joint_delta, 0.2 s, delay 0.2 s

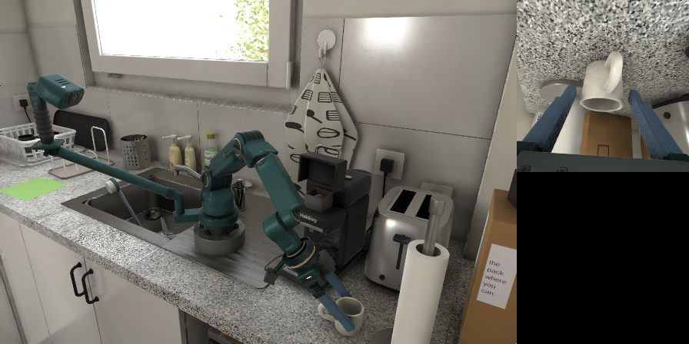R joints -19 47 79 52 37 -87, 382 220 45, 25 59 -77, -92 39 0, 71. Camera 908 -76 569, -91 19 -36, 21 98 0

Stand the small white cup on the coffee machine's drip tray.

R491523481504492503491
